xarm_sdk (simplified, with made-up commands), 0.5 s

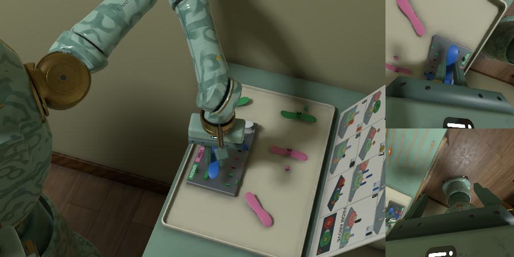R 449 17 277, 0 0 -100, 0 -100 0, 110. L 272 492 72, 1 -1 -100, -61 -79 0, 17. Base. Camera 881 111 1096, -54 29 -79, 48 88 0
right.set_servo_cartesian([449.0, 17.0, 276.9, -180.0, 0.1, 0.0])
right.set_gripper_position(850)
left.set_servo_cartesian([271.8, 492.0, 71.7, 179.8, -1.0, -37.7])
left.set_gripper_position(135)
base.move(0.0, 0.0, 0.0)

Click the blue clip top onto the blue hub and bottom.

left.set_servo_cartesian([234.0, 536.5, 69.9, 180.5, -0.4, -93.4])
left.set_gripper_position(79)
